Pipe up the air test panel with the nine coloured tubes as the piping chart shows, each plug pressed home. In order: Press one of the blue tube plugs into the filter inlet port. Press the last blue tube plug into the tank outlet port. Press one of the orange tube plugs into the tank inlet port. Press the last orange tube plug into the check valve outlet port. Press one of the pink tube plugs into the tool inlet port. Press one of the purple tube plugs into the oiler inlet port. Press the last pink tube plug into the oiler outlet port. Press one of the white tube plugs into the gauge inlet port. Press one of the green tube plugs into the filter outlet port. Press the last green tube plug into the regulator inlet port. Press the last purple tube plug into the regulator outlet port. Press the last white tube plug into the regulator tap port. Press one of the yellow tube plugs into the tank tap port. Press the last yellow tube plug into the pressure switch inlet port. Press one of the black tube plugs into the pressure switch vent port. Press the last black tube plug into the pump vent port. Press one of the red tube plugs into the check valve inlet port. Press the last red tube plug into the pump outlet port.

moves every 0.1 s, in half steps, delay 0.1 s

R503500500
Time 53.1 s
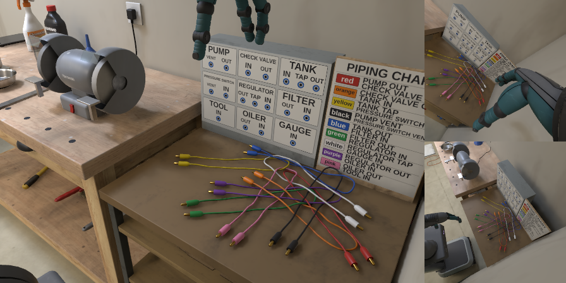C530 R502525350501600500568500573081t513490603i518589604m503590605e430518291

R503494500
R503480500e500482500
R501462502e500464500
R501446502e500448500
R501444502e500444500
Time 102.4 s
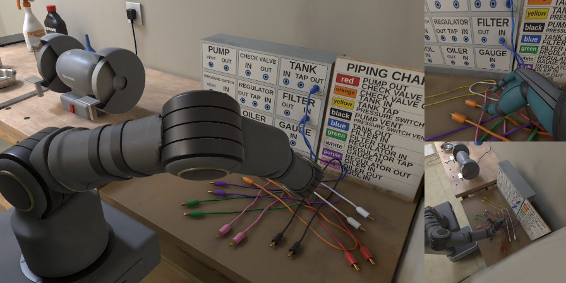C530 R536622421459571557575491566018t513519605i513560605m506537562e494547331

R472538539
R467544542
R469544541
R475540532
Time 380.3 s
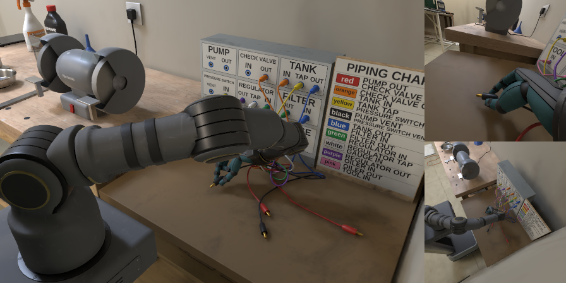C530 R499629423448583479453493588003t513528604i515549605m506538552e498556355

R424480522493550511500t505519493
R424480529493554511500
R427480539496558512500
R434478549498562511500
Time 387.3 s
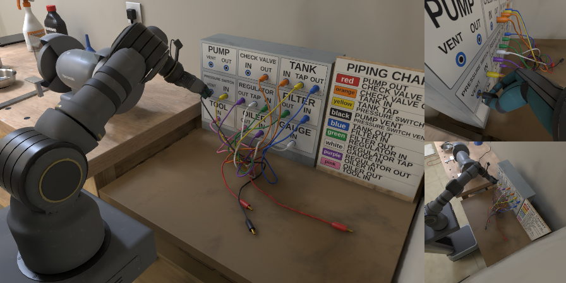C530 R491600491536569563572522435002t515529604i515549605m506538552e464543402

R505494508500504500500t505523490i503475488
R509494514500508500500
R510498515500512500500
R512498519500514500500
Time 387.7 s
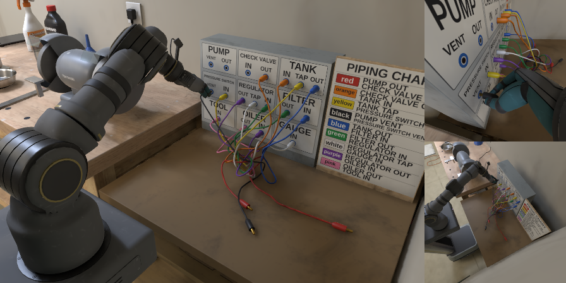C530 R492599492537569562570522433002t514530604i513550605m506538552e462545404

R511500517502514499500
R512500516502512499500
R512500516
Rt504521490i506472486
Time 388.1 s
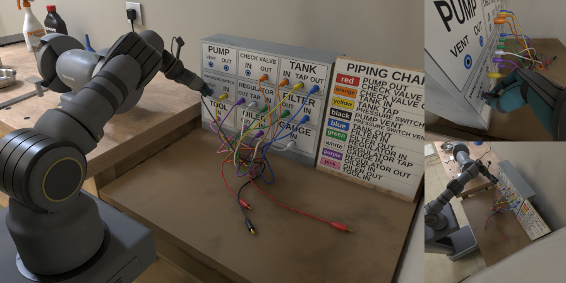C530 R492599493542569559565522427000t512532603i513552606m506538552e459549407

hold
hold
hold
hold
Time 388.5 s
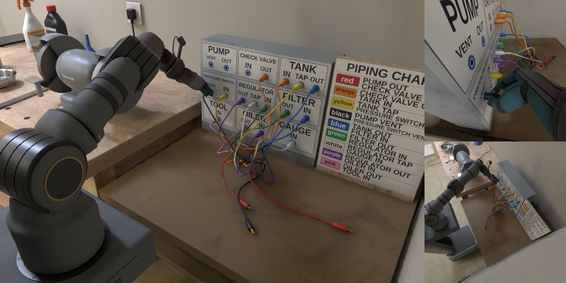C530 R493599494543569558564522427000t510532602i513552606m506538552e459550408

Rt504515494i504478491
Rt501505498i501492498
Rt500499500i500501500
Ri500501500
Rt501498500i500501499
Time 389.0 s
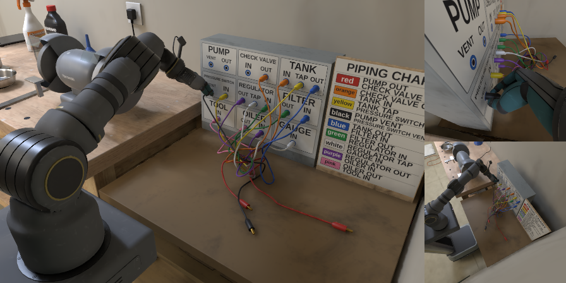C530 R494599494543569559564522427003t509531602i512555606m506538552e459550408

R503500501t501497500i500501499
Rt501493500i500504499m500500501
Rt502490501i500507499m500497503
Rt502491502i500505500m500499505
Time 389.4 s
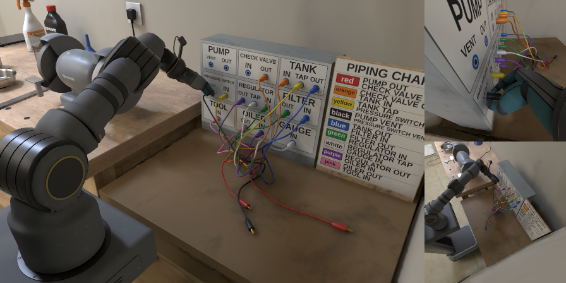C530 R494599495543569559565522427010t510526603i513558605m506537553e458551408

Ri500502500m500500505
Rt503494502i500499500m500500505
R498492497t503494502m500500505
R494482494t504494501
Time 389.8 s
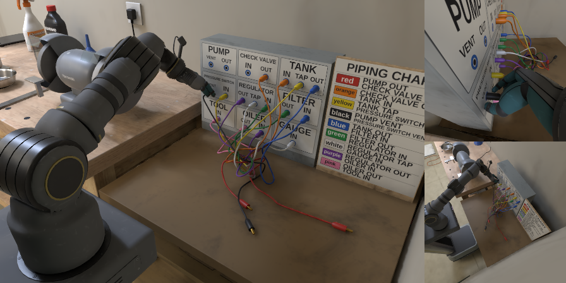C530 R493599494543569559565522427015t510521604i513560605m506536559e459550408

R488466484500498500500t504495501m499500503
R484456475500494500500t504496500
R486456459500482500500t501500500
R489464445498466501500t499502500
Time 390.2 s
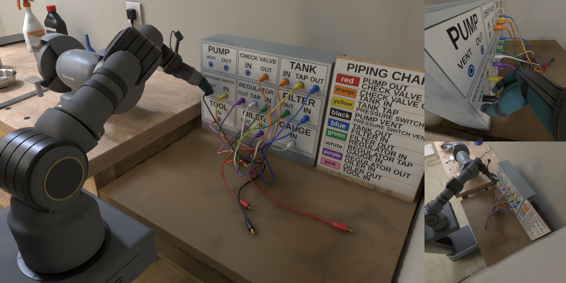C530 R491593491541569560567522430020t515516605i513560605m505536562e461543404

R500482429497446499500
R507498417496432498500
R513510412495422496500e538414362
R512514410495418496500e522426363
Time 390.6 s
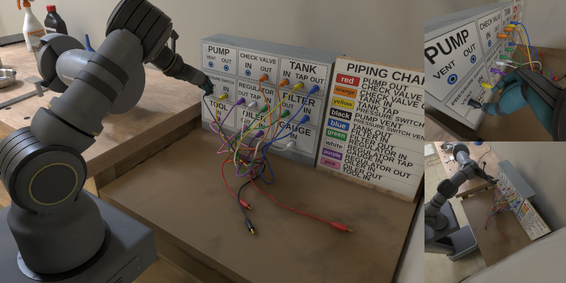C530 R491591479518569570588520457017t513518605i513560605m505536562e469526384

R508516412495416496500
R508516415495416496500
R505518419495416496500
R506518423497416495500
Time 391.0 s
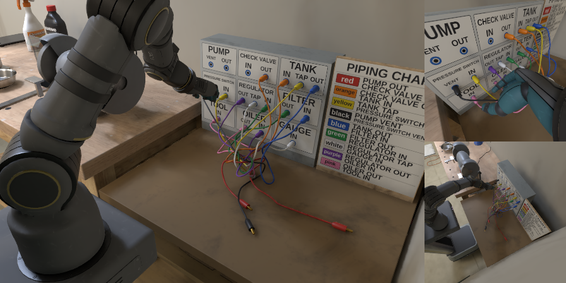C530 R491594465486571569599516503017t513519605i513560605m505536562e469516363

R503516427500416496500
R504516429500414496500
R505514433501414494500
R507516436501414494500e525518465
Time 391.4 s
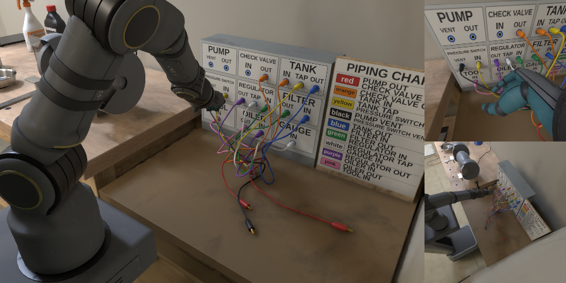C530 R491597452457572554586513550017t513519605i513560605m505536562e470516351

R512518440502416496500e534526483
R515518445504416495500e543534497
R516522447505416497500
R519524448505414497500
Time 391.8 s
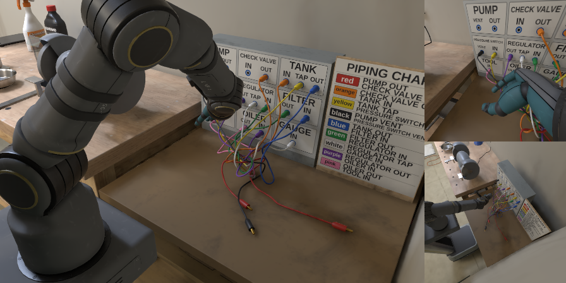C530 R492600441439573530552509585017t513519605i513560605m505536562e476521348

R519526448505414497500
R521526447503416498500
R522524446503416498500
R522522446504416500500
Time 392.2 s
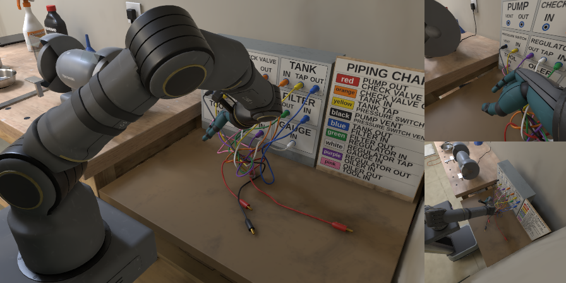C530 R495604431433574499505506600017t513519605i513560605m505536562e486531351

R522522446506416498500
R521522447506416498500
R521520447507416496500
R521518447510418494500
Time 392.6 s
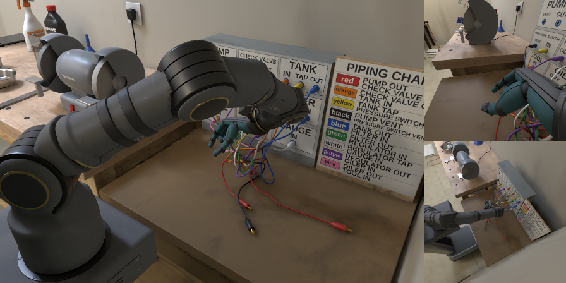C530 R499608421441575470458503591017t513519605i513560605m505536562e493542358

R521518447514420489500
R519516448519422485500
R519518448525422484500
R519518448527422487500
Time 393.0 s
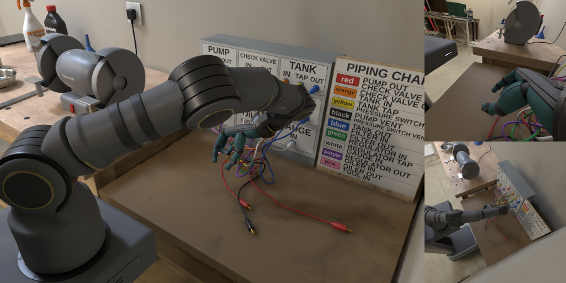C530 R503611411465583456422500562017t513519605i513560605m505536562e494546362

R522524448523422492500
R523530450513422499500
R526536455499422503500
R528538461485424507500
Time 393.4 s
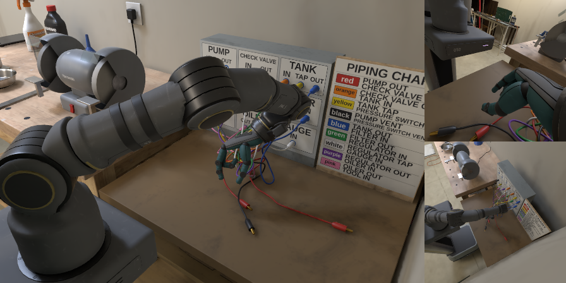C530 R508616402487588454402497521017t513519605i513560605m505536562e494548365

R530538472475430506500
R529536482470438505500
R525528491472450501500
R518520495480464498500
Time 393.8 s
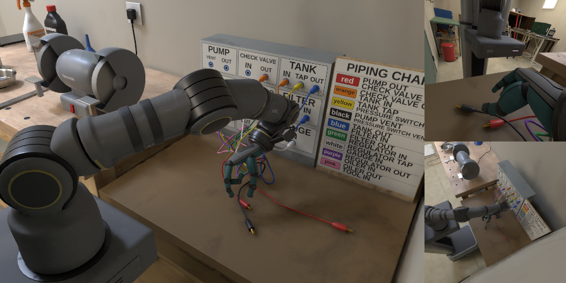C530 R514622397504580440401494484017t513519605i513560605m505536562e493557375

R511512498489480498500
R504506500
hold
hold
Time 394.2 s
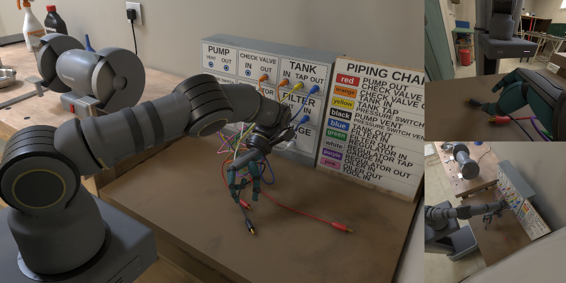C530 R515623397510577437403493476017t513519605i513560605m505536562e492559378

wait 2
R502508492500498500500
R502518480500496500500
R505534466499492498500
R505544456499490498500
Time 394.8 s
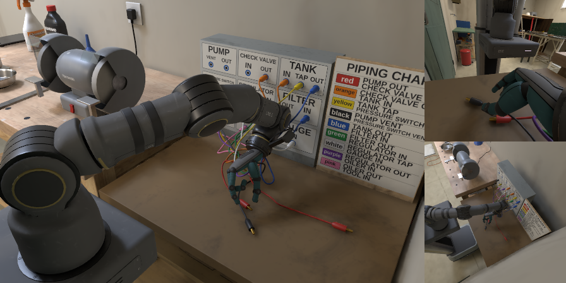C530 R515625395511577437403494475017t513519605i513560605m505536562e493559377

R507546458
R506540468500494500500
R503530479
R502520489
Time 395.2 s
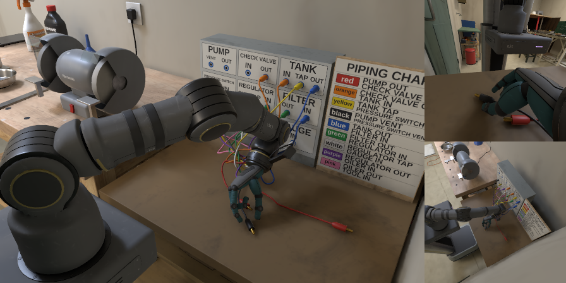C530 R517633389515576437405494470017t513519605i513560605m505536562e494560375

R501512494
hold
Rt496500499
hold
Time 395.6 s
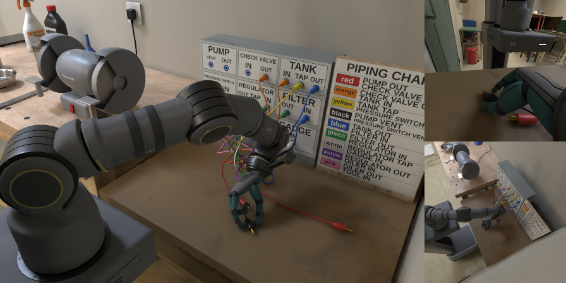C530 R517634388516576437405495470016t516520604i513560605m505536562e494560375

Rt494499500
R501504497t495501500i500498500
Rt496503500i500496500
hold
Rt497503500i500495500
Rt497503500i500495500
